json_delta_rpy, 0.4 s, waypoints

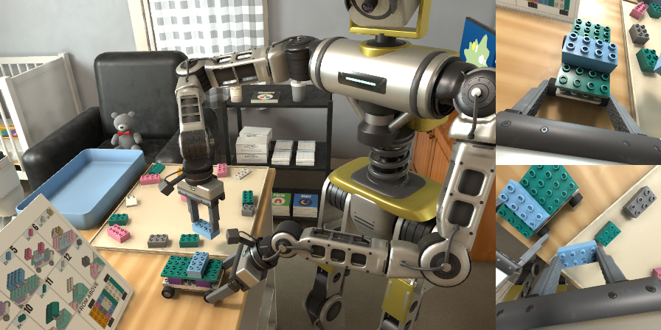R 391 -218 106, 0 0 -100, 22 -98 0, 56. L 438 -107 22, 51 -57 -64, -75 -66 0, 89. Base. Camera 787 502 686, -53 -71 -47, -78 62 -6

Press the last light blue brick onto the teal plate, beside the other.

{"right": {"position": {"x": 40.6, "y": 22.9, "z": 20.6}, "rotation": {"roll": 0.0, "pitch": 0.0, "yaw": -27.8}, "grip": 0.42}, "left": {"position": {"x": 0.1, "y": -0.1, "z": -2.0}, "rotation": {"roll": 0.2, "pitch": 0.2, "yaw": 0.0}, "grip": 0.64}}
